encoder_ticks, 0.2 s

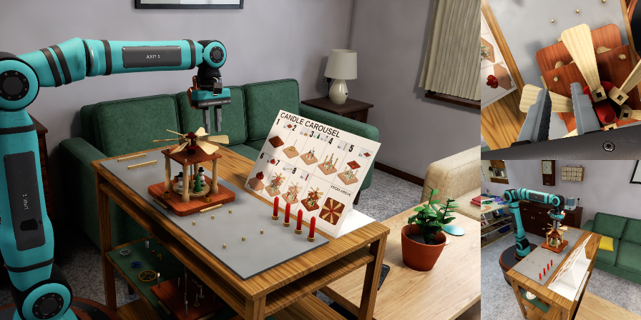R joints 4 -5 97 -8 88 -85, 600 -66 253, -1 -13 -99, -99 14 -1, 24. Base. Camera -205 -1133 675, 61 70 -36, 77 -64 4
2092,1989,3149,1961,3054,1077,24,0,0,2048

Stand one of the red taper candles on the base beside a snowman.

2140,2040,3124,1916,3037,1114,38,0,0,2048
